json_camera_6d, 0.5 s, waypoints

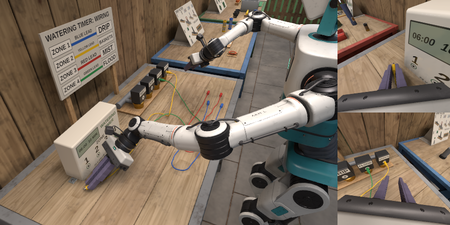R 112 -242 1249, -36 17 92, 87 -29 39, 35. L -269 246 803, -65 76 1, -56 -49 67, 13. Base. Camera 691, -1 -81 -59
{"right": {"position": [0.112, -0.242, 1.249], "rotation": [-0.336, -0.941, 0.043, 0.872, -0.293, 0.391], "gripper": 0.035}, "left": {"position": [-0.269, 0.246, 0.803], "rotation": [-0.516, -0.429, -0.741, -0.559, -0.487, 0.671], "gripper": 0.013}, "base": [0.000, 0.000, 0.000]}

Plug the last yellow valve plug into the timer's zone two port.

{"right": {"position": [0.112, -0.242, 1.249], "rotation": [-0.336, -0.941, 0.043, 0.872, -0.294, 0.391], "gripper": 0.035}, "left": {"position": [-0.253, 0.193, 0.780], "rotation": [-0.550, -0.466, -0.692, -0.458, -0.525, 0.718], "gripper": 0.000}, "base": [0.000, 0.000, 0.000]}
